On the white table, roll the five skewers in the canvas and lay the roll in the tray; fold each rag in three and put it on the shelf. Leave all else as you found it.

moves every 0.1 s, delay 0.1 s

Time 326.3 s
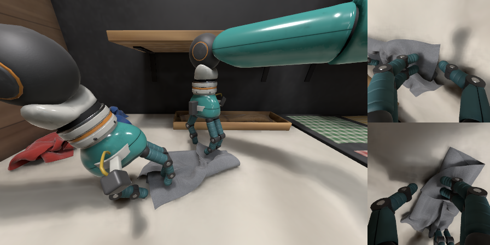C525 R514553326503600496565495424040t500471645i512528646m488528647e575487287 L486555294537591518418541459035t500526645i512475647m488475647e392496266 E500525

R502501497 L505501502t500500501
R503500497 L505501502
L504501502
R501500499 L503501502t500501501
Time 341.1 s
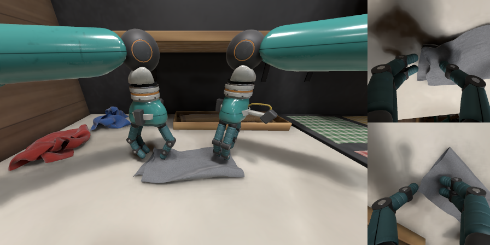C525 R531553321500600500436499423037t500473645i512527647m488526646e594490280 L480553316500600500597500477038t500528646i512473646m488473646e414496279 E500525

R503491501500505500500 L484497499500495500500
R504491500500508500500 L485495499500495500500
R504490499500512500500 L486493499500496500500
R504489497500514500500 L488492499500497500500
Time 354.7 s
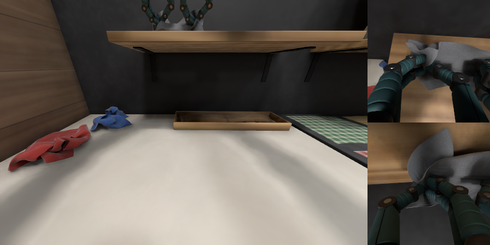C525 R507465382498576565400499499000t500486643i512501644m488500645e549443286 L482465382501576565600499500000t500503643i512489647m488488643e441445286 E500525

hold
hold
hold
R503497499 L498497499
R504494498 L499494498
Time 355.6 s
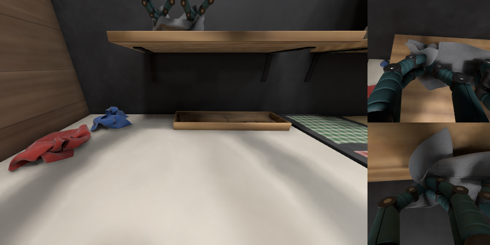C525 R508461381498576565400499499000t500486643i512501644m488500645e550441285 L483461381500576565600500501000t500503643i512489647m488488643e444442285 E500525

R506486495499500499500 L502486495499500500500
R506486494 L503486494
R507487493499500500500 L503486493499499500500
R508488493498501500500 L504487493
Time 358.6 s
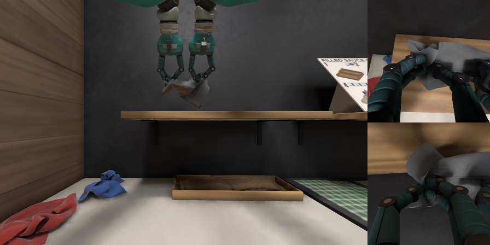C500 R515457374498579562400499499000t500486643i512501644m488500645e556444283 L490457374500579562600499501000t500503643i512489647m488488643e452444282 E500500

R505508502499501499500 L501508503
R506511503 L502510503
R506512503499500500500 L502512503499500500500
R505512502499500500500 L501511502
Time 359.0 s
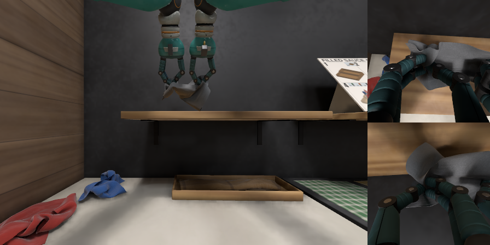C500 R516460374499579561400499499000t500486643i512501644m488500645e558446284 L491461375500579561600500500000t500503643i512489647m488488643e454446283 E500500

R503510500498500500500 L499509500498499500500
R500509498497500500500 L495508498497499500500
R497507495496500499500 L493507495496500500500
R494506493495500499500 L490506494496500500500
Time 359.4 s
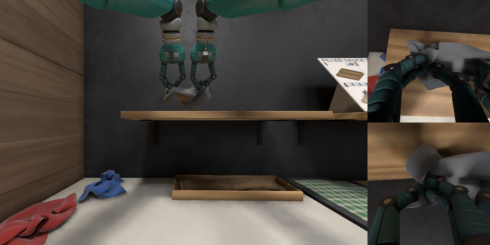C500 R516464374498581559400499499000t500486643i512501644m488500645e557448285 L491465374500581558600500500000t500503643i512489647m488488643e452447283 E500500

R493505492495501500500 L489505493495499500500
R493505492495501500500 L489505492495499500500
R494505492495500500500 L490506492495500500500
R493506491495500499500 L490506492495500500500e488499501
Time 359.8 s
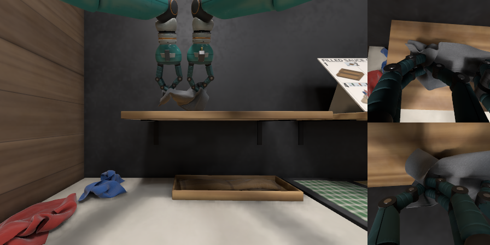C501 R512469371499585552400499501000t500486643i512501644m488500645e552449285 L487469372501585552600500499000t500503643i512489647m488488643e446450286 E500500

R493506491495500499500 L490505492495500500500
R494505492495500500500 L490505492495500501500
R494505492495500500500 L490505492495499500500
R494506491494500500500 L491506491495499500500
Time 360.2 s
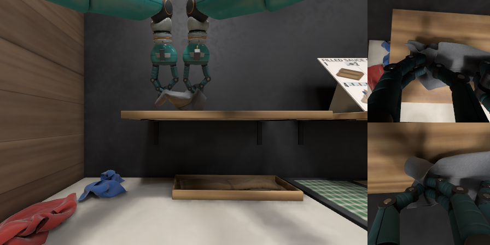C501 R509471368499589546400499500000t500486643i512501644m488500645e548449284 L483471368501589546600500499000t500503643i512489647m488488643e442450286 E500500

R494506491494500500500 L491506491494500500500
R495506491494500499500 L491506492494500500500
R496506491494500499500 L492507492494500500500
R495507492494500500500 L492507492494500501500
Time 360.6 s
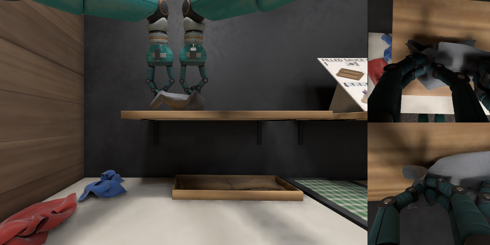C500 R507472363499592538400499499000t500486643i512501644m488500645e546448284 L481472363501592539600499500000t500503643i512489647m488488643e441449285 E500500

R497508493495500500500 L493508492494499501500
R499509493495500499500 L496510493495499500500
R500511494494500499500 L497511494495500500500
R500511495495500500500 L497511495495500500500
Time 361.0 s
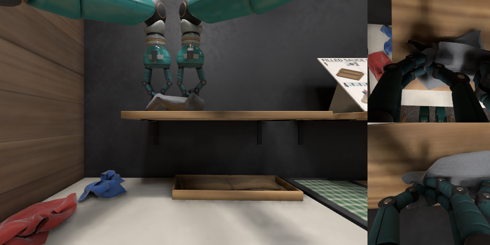C501 R504478360500595531400499500000t500486643i512501644m488500645e541451284 L479478361501595531600500499000t500503643i512489647m488488643e438453287 E500500

R501508496496500500500 L498508497496499500500
R502506497497500500500 L499505498497499500500
L499502498
hold
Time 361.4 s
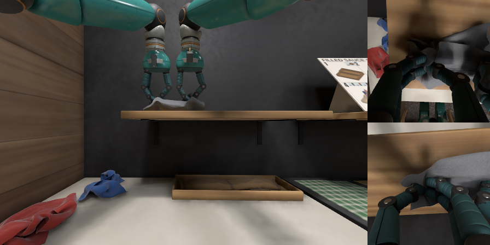C500 R505480358499597526400499499000t500486643i512501644m488500645e543450284 L479480358500597526600500501000t500503643i512489647m488488643e440452286 E500500

hold
hold
R502501501500499499500 L499501501500499500500
R502501502500498499500 L499501501501498500500
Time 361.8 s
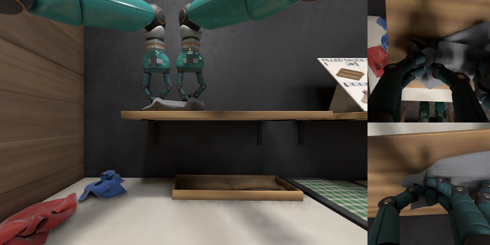C500 R505480358499597526400499498000t500486643i512501644m488500645e543450284 L479480358500597526600499501000t500503643i512489647m488488643e440453286 E500500

R502501504501496498500 L499503501501496499500
R501501506502495498500 L499503502502494498500
R501502507502494498500 L499504502502494498500
R502502508502494498500 L499504502502494499500
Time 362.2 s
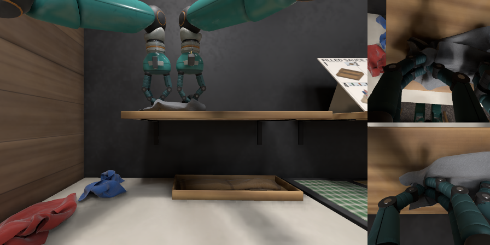C500 R505481360499596528400502491000t500486643i512501644m488500645e541451284 L480481359501596528600497508000t500503643i512489647m488488643e438454286 E500500

R502502508503494498500 L499504502502494499500
R502502507503494498500 L499504502502494498500
R502504505502495498500 L500505501502495498500
R502506504502496498500 L500507501502496499500
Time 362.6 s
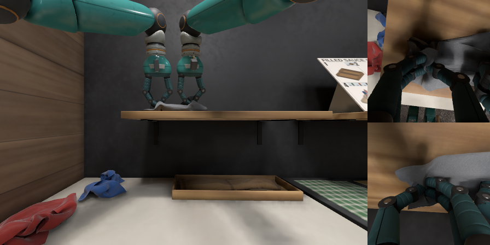C500 R505482363499595531402504483000t500486643i512501644m488500645e541452284 L480483359500595531599494516000t500503643i512489647m488488643e437456287 E500500

R502506505502497498500 L500507501502496499500
R502505505502497499500 L500507501502496499500
R501504503501497499500 L499506501501497499500
R502503502501498499500 L499505501
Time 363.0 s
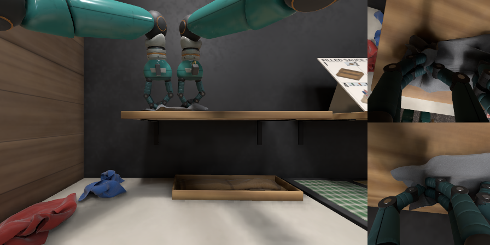C500 R505484365499594534403506479000t500486643i512501644m488500645e543454285 L480486360500594534598492521000t500503643i512489647m488489643e435458287 E500500

L498502501500499500500
hold
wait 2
R502500501t500515493i500490494m500489493 L498502500t500484490i500517492m500506498
R503500501t500503499i500505500m500505499 L497502500t500501498i500503497m500497501
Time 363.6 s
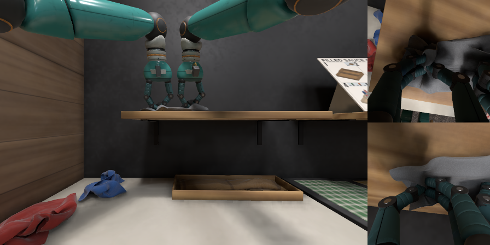C500 R506485365499594534403507478000t500486643i512501644m488501645e544454285 L480486360500594534597492521000t500503643i512489647m488489643e435458287 E500500

R504500501t500491502i500521502m500520501 L495502500t500519502i500489500m500488503
R504500501t500486503i500524502m500524502 L495502500t500524502i500485500m500485503
R503499501t500485503i500522502m500522502 L497501500t500525502i500483500m500484503
R502499501t500492501i500511500m500512501 L498501499t500512500i500491500m500485503
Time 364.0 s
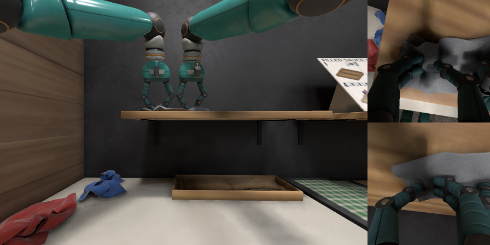C500 R507485366499594534403507478034t500473645i512525647m488524646e545454286 L479486360500594534597492522034t500528645i512475646m488479645e433458287 E500500

R502500501i500504500 L497502499t500503500m500486503
R502500501 L497503500m500487503e495498499
Re504496500 L497503500
R502500500t500501500 L496503500t500499500i500501500m500488503
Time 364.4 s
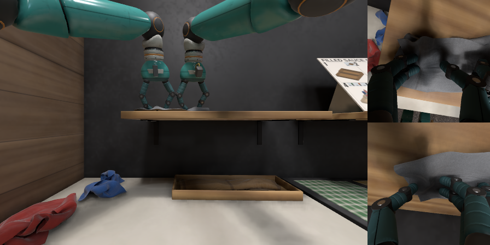C500 R508485366499594534403507478038t500472645i512527646m488526646e546454286 L478486360500594534597492521038t500528645i512473646m488475646e432457287 E500500

R502499501 L496504500
R502499501 L496504500
R501499501 L496504500
R502500501 L496505500
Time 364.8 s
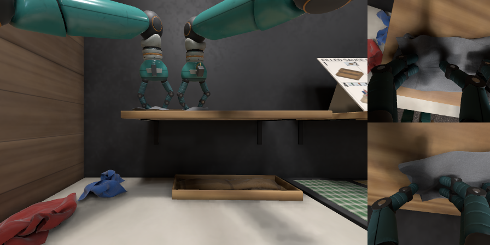C500 R509484366499594534403507478037t500473645i512527646m488526646e547453286 L477486359500594534597492521037t500528645i512474646m488474646e431457287 E500500

Lm500489503
hold
hold
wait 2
R498500501
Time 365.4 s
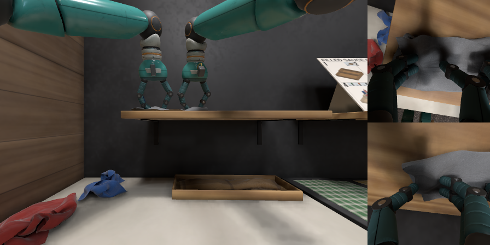C500 R510484366499594534403507478037t500473645i512527646m488526646e548453286 L477486359500594534597492521037t500528645i512474646m488474646e431457287 E500500

hold
hold
hold
R500497501 L498503500
R501495501 L497500500
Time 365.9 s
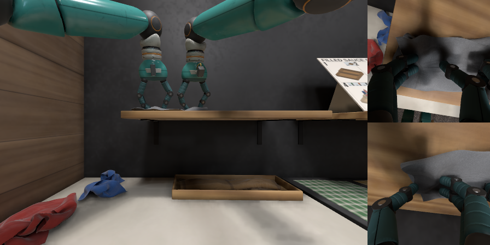C500 R509484366499594534403507478037t500473645i512527646m488526646e547453286 L477486359500594534597493521038t500528645i512474646m488473647e431457287 E500500

R501491499 L496496499
R502488498 L496491498
R503485496500501500500 L498486496m500496500
R503485494500502501500 L499483495501501500500m500506499
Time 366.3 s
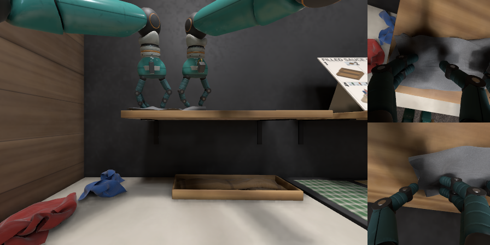C500 R514477363500594534402507480037t500473645i512527646m488526646e549448282 L479480357500594534598492520042t500528645i512474646m488464649e433454285 E500500

R502483491500503501500 L499481493500503501500m500509498
R501481488500503501500 L500479492500504501500m500509498
R500481487500503501500 L500479492500504501500
R501482487499504501500 L499481492500503502500
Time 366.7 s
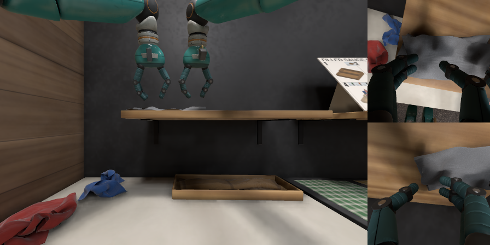C500 R511471361499594535402506482037t500473645i512527646m488526646e550446284 L475474355500594534598493517038t500528645i512474646m488472647e430451284 E500500

R500486490499503501500 L500485493500502501500
R500491494500502501500 L500490496500502501500
R500497497 L500495499
hold
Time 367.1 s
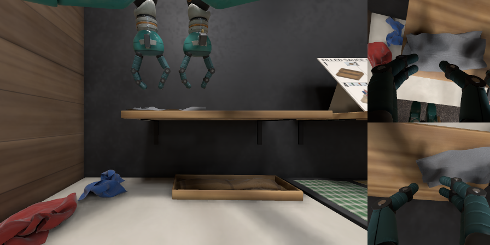C500 R511466358499594534401504486037t500473645i512527646m488526646e551444283 L475468353500594535599495514038t500528645i512474646m488473647e431448284 E500500

L500501500
hold
hold
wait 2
R501501500
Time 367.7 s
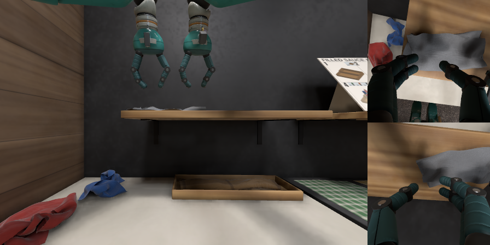C500 R511466357499594534401504486037t500473645i512527646m488526646e551444283 L475468353500594535599495514038t500528645i512474646m488473647e431448284 E500500

hold
hold
hold
B500498500
B500494500
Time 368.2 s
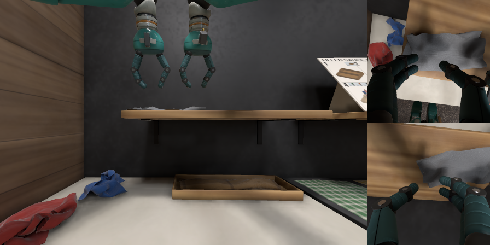C500 R511466357499594534401504486037t500473645i512527646m488526646e552444283 L475468353500594535599495514038t500528645i512474646m488473647e431448284 E500500

B500488500
B500481499
B500476499
B500471499
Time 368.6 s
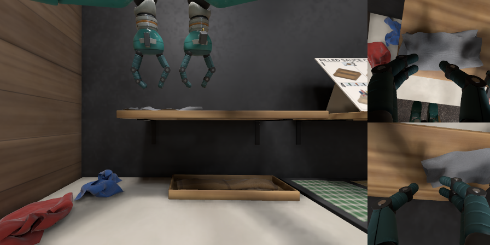C500 R518467355500594534401504487037t500473645i512527646m488526646e558445280 L481469351500594535599495513038t500528645i512474646m488473647e437449282 E500500

B500468499
B500466499
B500466499
B500467499
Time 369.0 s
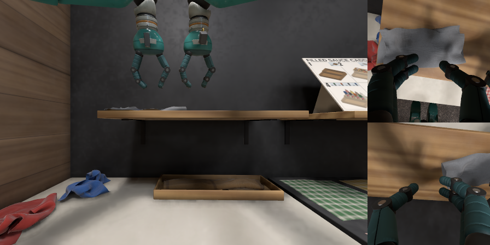C500 R516467356499594534401504487037t500473645i512527646m488526646e556444282 L479468352500594534599495513038t500528645i512474646m488473647e435449283 E500500

B500469500
B500471500
B500475499
B500480499
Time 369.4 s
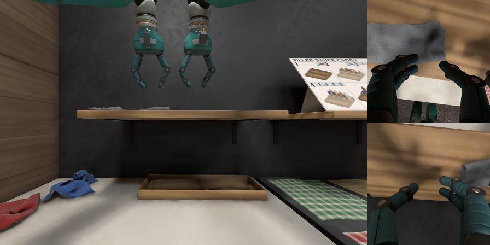C500 R514465357500594534401504488037t500473645i512527646m488526646e553443282 L478467353500594535599496512038t500528645i512474646m488473647e432447285 E500500

B500486500
B500493500
hold
hold
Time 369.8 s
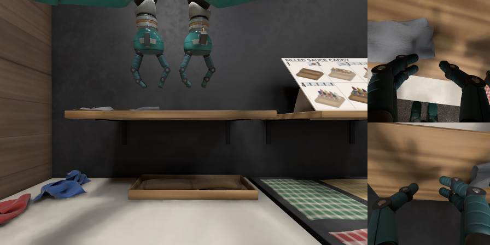C500 R509467357499594534401504487037t500473645i512527646m488526646e549444283 L473468353500594534599496513038t500528645i512474646m488473647e428449284 E500500

hold
hold
hold
E507507
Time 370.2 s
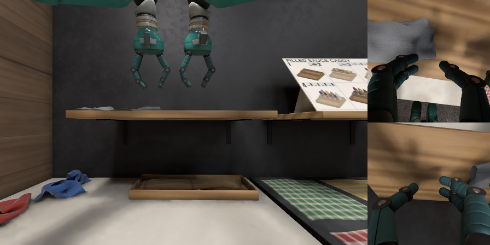C500 R510467357499594534401504487037t500473645i512527646m488526646e550444283 L473468353500594534599495513038t500528645i512474646m488473647e429449284 E500500

E529528
E556556
E574574
E570570
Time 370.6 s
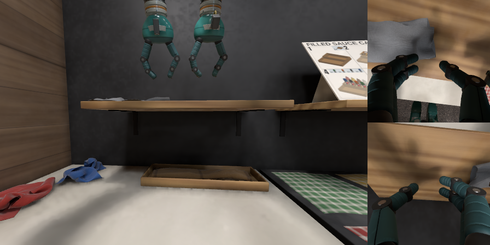C503 R518464357502594534400504493037t500473645i512527646m488526646e554442280 L482466355502594534600495507038t500528645i512474646m488473647e433446289 E511511

E546546
hold
hold
hold
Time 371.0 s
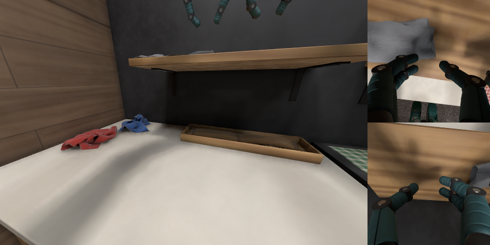C519 R551459345511594532402504520037t500473645i512527646m488526646e565437262 L516461353511594533598495480038t500528645i512474646m488473647e451441303 E520520

hold
hold
hold
R500501494500498501500 L495500495500501500500
R500501486500495502500 L489501488500502501500
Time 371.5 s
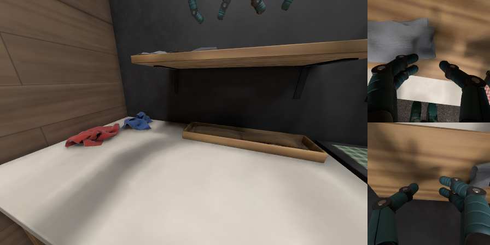C520 R553459344510594532402504521037t500473645i512527646m488526646e568437261 L517461352512594532597495477038t500528645i512474646m488473647e451441304 E520520

R500501475501491503500 L480502479499504502500e471500504
R499502466501488504500 L474502471499506503500e460492500
R500503461501487505500 L470504469499506503500e456487496
R499504462500487505500 L469505471498507503500e457488493
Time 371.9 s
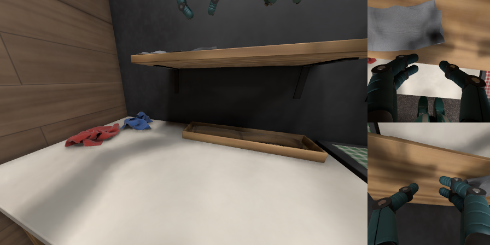C520 R553460330500594535400498505037t500473645i512527646m488526646e587442254 L506462341511594531595499470038t500528645i512474646m488473647e435439304 E520520

R500507465500487504500 L468511477497508503500e460497494
R501508469501487504500 L467515483497508503500
R501509472501486504500 L465519488497509503500
R501511473501486504500 L464522491498509504500
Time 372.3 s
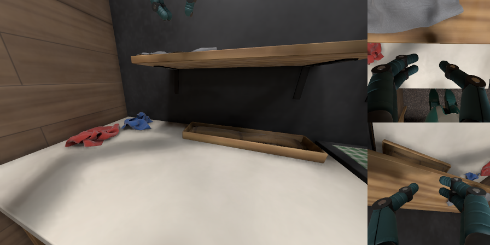C520 R552463313487593536402492484037t500473645i512527646m488526646e601448243 L491468330510596527591502459038t500528645i512474646m488473647e417440299 E520520

R502510474502487503500 L464522492498509504500
R502510474502487503500 L464522492498510504500
R501510474501487504500 L464523493497510503500
R502511475501487504500 L464523494497509503500
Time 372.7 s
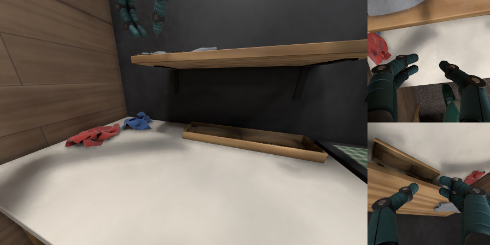C520 R553468305476590535407488465037t500473645i512527646m488526646e611455238 L476478329509597523584505445038t500528645i512474646m488473647e402446298 E520520

R502512476502487503500 L465524496498509504500
R502513478502487503500 L466525499498510504500
R502514482503488504500 L467526504498510503500
R502516485504489505500e515516478 L468527508498510503500
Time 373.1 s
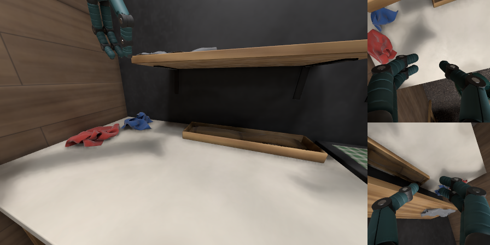C520 R553474291463587533418485445037t500473645i512527646m488526646e618463227 L458491326507598518573507432038t500528645i512474646m488473647e388450288 E520520

R502517487504490505500 L469527511497511503500
R502518488504490504500 L470528513497511503500
R502518488505489504500 L470528514498511503500
R502518488505489505500 L469528514498511503500
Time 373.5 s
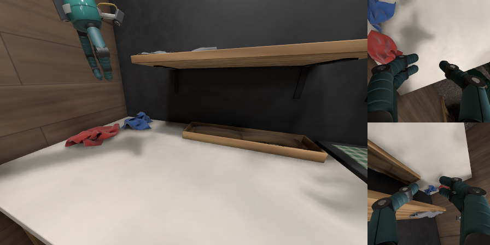C520 R554481286453582533427485434037t500473645i512527646m488526646e623470217 L447501331506599513562507422038t500528645i512474646m488473647e381453282 E520520

R502518488504490505500 L469528514498511503500
R502518488504490504500 L470528514498511503500
R502518489505490504500 L472529514498511503500
R502519490505490505500 L473529515498511503500
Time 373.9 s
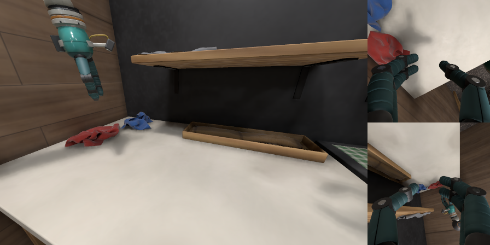C520 R555488281443576530439485422037t500473645i512527646m488526646e626479208 L433514337504600509548506412038t500528645i512474646m488473647e377457279 E520520

R501520491506490505500 L475529518498510502500
R501520492508490505500 L477531521498510502500
R500520492509491505500 L480531523498510502500
R500521493509491505500 L481531523497510502500
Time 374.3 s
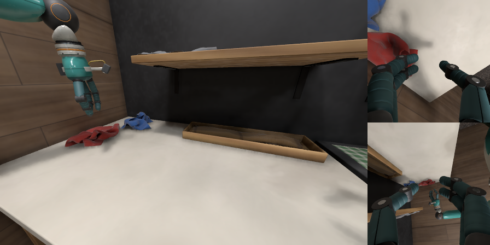C520 R555497277433568530452491413037t500473645i512527646m488526646e627489200 L423528346502600505533504406037t500528645i512474646m488473647e379462282 E520520

R500521493509490505500 L481531523497510502500
R500520494508491505500 L482530523498510502500
R500516496507493504500 L485524518498508501500e512511511
R500510497505496503500 L491515511499505501500
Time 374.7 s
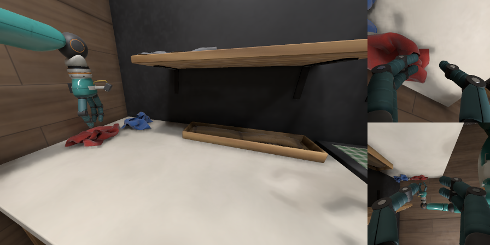C520 R555506277424558528465500406037t500473645i512527646m488526646e625499197 L415541359501600499519499402037t500528645i512474646m488473647e384470291 E520520

R500504498502498502500 L496506506
R500502499
hold
hold
hold
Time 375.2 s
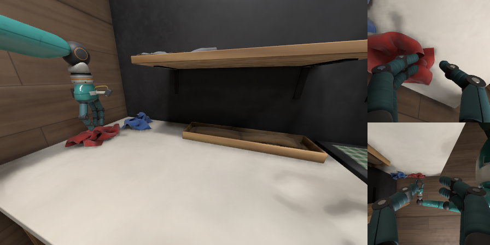C520 R555506274423557528466500406037t500473645i512527646m488526646e624501193 L414542357500600500518500402037t500528645i512474646m488473647e385470289 E520520

hold
L499499500
R499499500
hold
R500500500
hold
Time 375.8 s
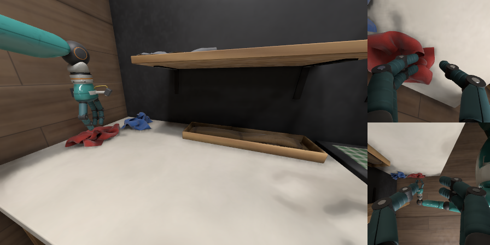C520 R555506277423557528466500406037t500473645i512527646m488526646e624501196 L414542360500600500518500402037t500528645i512474646m488473647e385470292 E520520

Lt500496500i500504500m500504500
L500501500500503500500i500502500m500503500
L500502499500507500500t500489497i500508498m500509498
L499503499500512500500t500498500i500502500m500502500
L499503499500516500500t500490497i500508498m500508498
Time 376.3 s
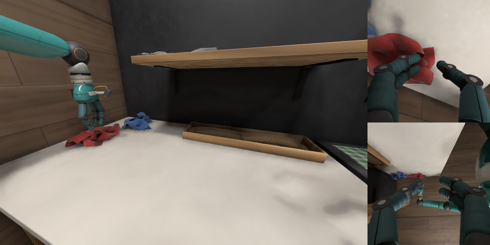C520 R555506277423557528466500406037t500473645i512527646m488526646e624501196 L414543360500600500507500400024t500520644i512479645m488480646e385471292 E520520

L499503499500518500500t500503501i500499501m500498501
L499504498500518500500i500498501
L498504498500518500500t500506502
L498504499500518500500
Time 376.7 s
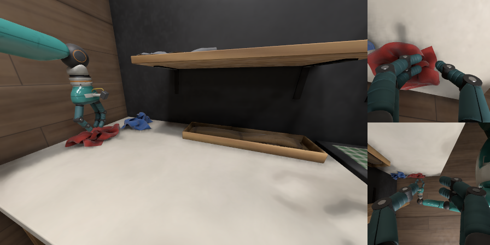C520 R555506277423557528466500406037t500473645i512527646m488526646e624501196 L414545359500600500480500402027t500522645i512479646m488478646e384472291 E520520

L499503499500518500500
L499503499500518500500
L499504498500518501500
L499504498500518501500
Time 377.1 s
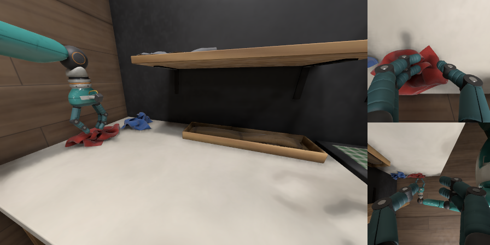C520 R555506277423557528466500406037t500473645i512527646m488526646e624501196 L413546358500600500451500413029t500523645i512478646m488478647e384472291 E520520

L499504499500518500500
L498504499500518500500
L498504499500518500500
L499504499500518500500
